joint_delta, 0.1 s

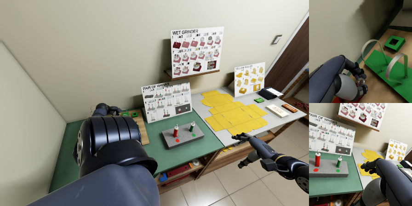R joints 61 21 -74 94 -117 44 -158, 522 111 279, -8 35 -93, 62 75 23, 96, tips 15 -12 123, 21 106 124, 4 106 125, -13 107 122, -28 104 102. L joints -27 31 66 65 47 -47 -16, 123 778 53, 0 0 -100, -54 -84 0, 14, tips 15 -32 124, 24 -59 125, 7 -62 125, -10 -40 61, -21 -40 55. Torso joints 832. Base. Head 61 42. Camera 91 74 770, 36 65 -67, 88 -48 0

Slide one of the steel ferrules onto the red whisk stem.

Rt500500500 L452507524581539433494486t501491497i499505498m500504498r500500498l500500498 B500500500
